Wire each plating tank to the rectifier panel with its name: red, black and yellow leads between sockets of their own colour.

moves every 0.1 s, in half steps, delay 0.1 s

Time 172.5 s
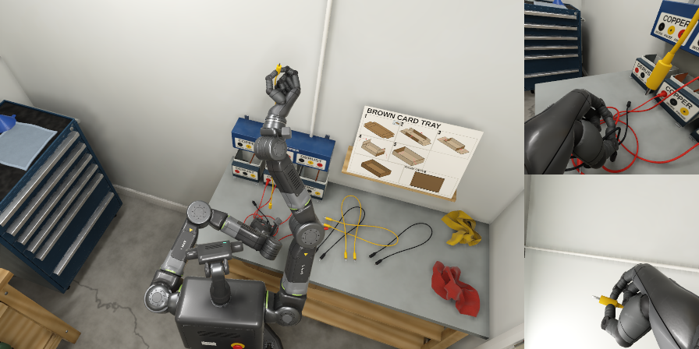C554 R502671460460435565585500553001t518535606i519556607m507545563r490543556l478542550e527770390 L495873452534570562588500452000t516458607i520450608m506455563r490457556l478458551e431822432

hold
hold
hold
hold
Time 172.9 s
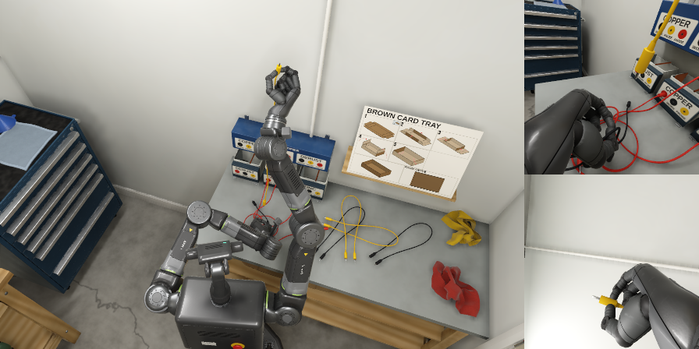C554 R502671460460435565585500553001t518535606i519556607m507545563r490543556l478542550e527770390 L495873452534570562588500452000t516458607i520450608m506455563r490457556l478458551e431822432

hold
hold
hold
hold
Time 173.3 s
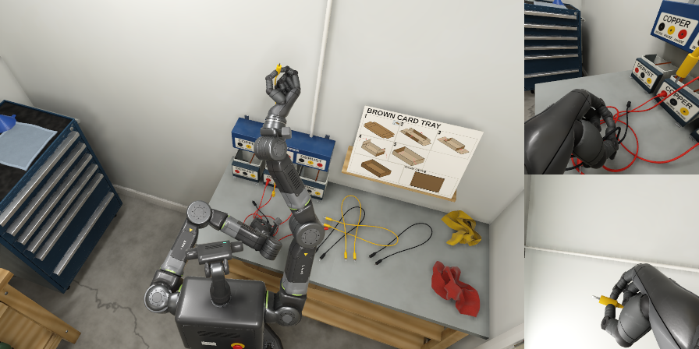C554 R502671460460435565585500553001t518535606i519556607m507545563r490543556l478542550e527770390 L495873452534570562588500452000t516458607i520450608m506455563r490457556l478458551e431822432

hold
hold
hold
hold
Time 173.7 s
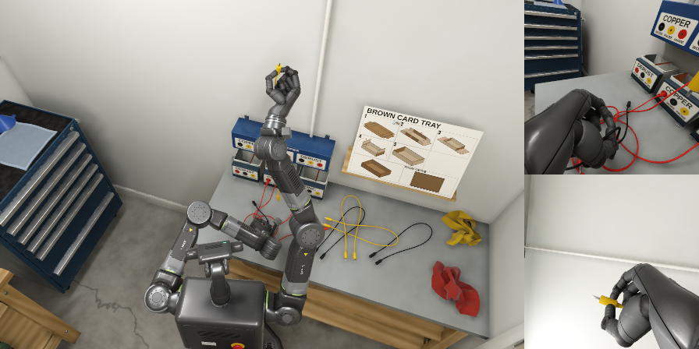C554 R502671460460435565585500553001t518535606i519556607m507545563r490543556l478542550e527770390 L495873452534570562588500452000t516458607i520450608m506455563r490457556l478458551e431822432

hold
hold
hold
hold
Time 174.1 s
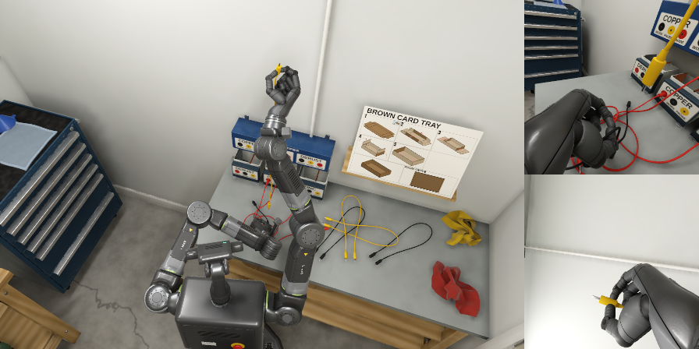C554 R502671460460435565585500553001t518535606i519556607m507545563r490543556l478542550e527770390 L495873452534570562588500452000t516458607i520450608m506455563r490457556l478458551e431822432

hold
hold
hold
hold
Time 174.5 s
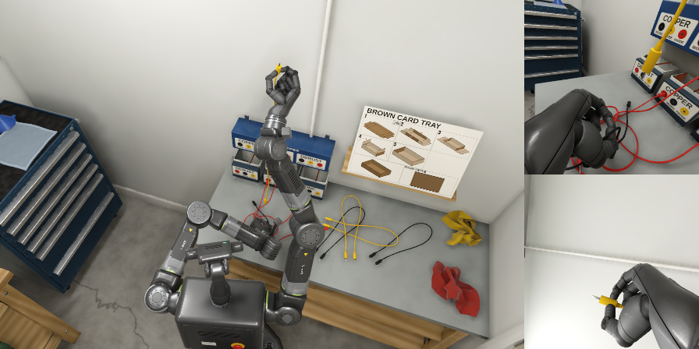C554 R502671460460435565585500553001t518535606i519556607m507545563r490543556l478542550e527770390 L495873452534570562588500452000t516458607i520450608m506455563r490457556l478458551e431822432

hold
hold
hold
hold
